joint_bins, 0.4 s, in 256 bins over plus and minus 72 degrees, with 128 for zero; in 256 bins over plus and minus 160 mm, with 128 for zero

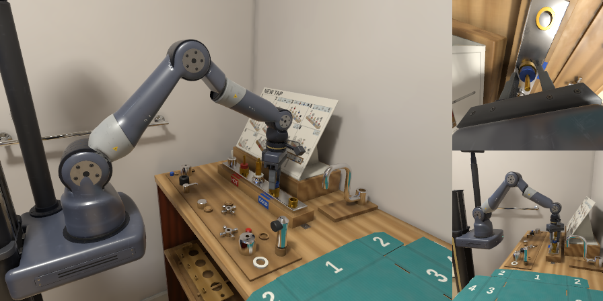R joints 5 53 64 0 63 -130, 616 -53 83, 0 0 -100, -82 -57 0, 41. Torso joints 550. Base. Camera 51 -730 510, 46 82 -34, 87 -49 -1

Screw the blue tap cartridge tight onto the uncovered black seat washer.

128 128 128 128 128 127 3 128 128 128 128
